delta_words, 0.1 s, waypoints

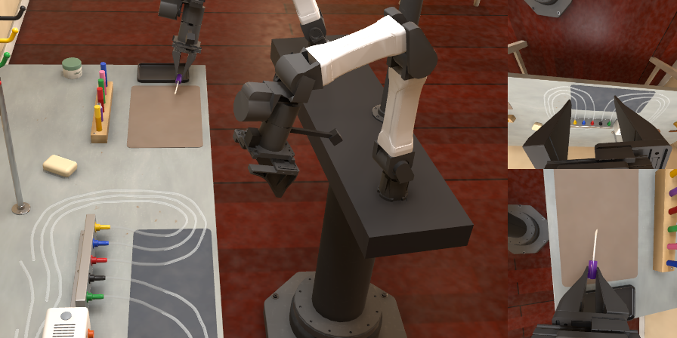R -147 1102 1788, -19 94 -29, -98 -18 5, 14. L 93 965 1179, -27 96 -8, 30 0 -95, 75. Camera 1163, 3 62 78, 100 -5 0

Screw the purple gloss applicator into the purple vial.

R left 32 up 24 near 15 tipaway 9 ccw 15 tipleft 12 close 2 L right 1 down 1 tipaway 0
